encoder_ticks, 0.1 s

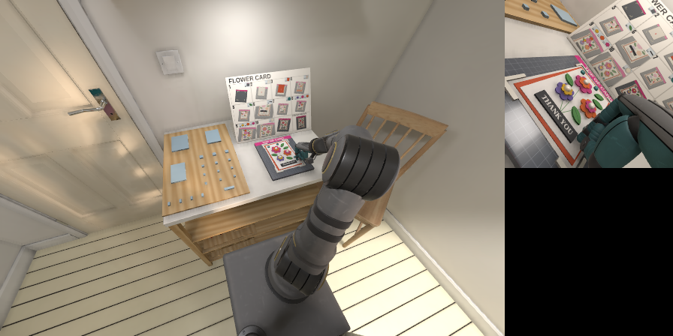R joints 52 15 9 112 51 38 -92, 440 -218 30, 5 1 -100, 98 19 5, 0, tips 18 37 68, 14 41 105, 5 37 62. Torso joints 430. Base. Head -18 50. Camera 13 134 578, 61 -20 -77, -31 -95 0
2637,2223,2156,3328,2631,2483,1006,0,18,37,68,14,41,105,5,37,62,430,0,0,2048,1844,2617

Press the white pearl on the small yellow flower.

2636,2219,2154,3324,2625,2489,1015,0,18,37,68,14,41,105,5,37,62,430,0,0,2048,1845,2617
